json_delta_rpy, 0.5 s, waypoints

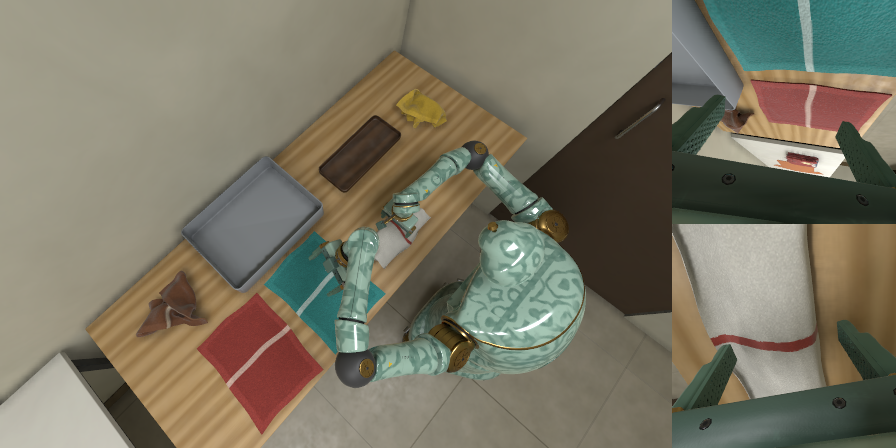R 518 15 45, 1 0 -100, 100 2 1, 100. L 555 339 195, 23 56 -80, -95 31 -6, 110. Base. Camera 379 428 1180, 25 -22 -94, -72 -70 -2

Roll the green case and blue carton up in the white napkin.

{"right": {"position": {"x": 1.0, "y": 0.3, "z": -26.7}, "rotation": {"roll": 0.1, "pitch": -0.4, "yaw": 0.1}}, "base": {"forward": 0.3, "left": 0.2, "turn_left": 0.0}}
